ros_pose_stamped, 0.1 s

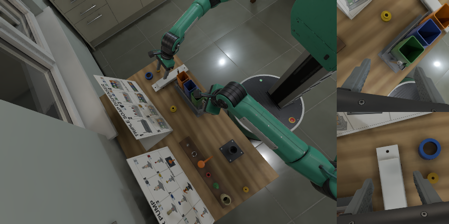R 708 -332 103, 46 7 -88, 15 -99 0, 66. L 608 -8 239, 21 -39 -90, -70 -70 14, 72. Camera 760 226 958, 2 -35 -94, -90 41 -17
right_pose: {position: {x: 0.7084, y: -0.3319, z: 0.1029}, orientation: {x: -0.968, y: -0.074, z: -0.240, w: 0.018}}
right_gripper: {position: 0.0657}
left_pose: {position: {x: 0.6081, y: -0.0083, z: 0.2389}, orientation: {x: 0.905, y: -0.359, z: 0.173, w: 0.147}}
left_gripper: {position: 0.0720}

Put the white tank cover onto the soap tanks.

right_pose: {position: {x: 0.7194, y: -0.3206, z: 0.0805}, orientation: {x: -0.968, y: -0.071, z: -0.240, w: 0.017}}
left_pose: {position: {x: 0.6067, y: 0.0253, z: 0.2370}, orientation: {x: 0.935, y: -0.284, z: 0.161, w: 0.138}}
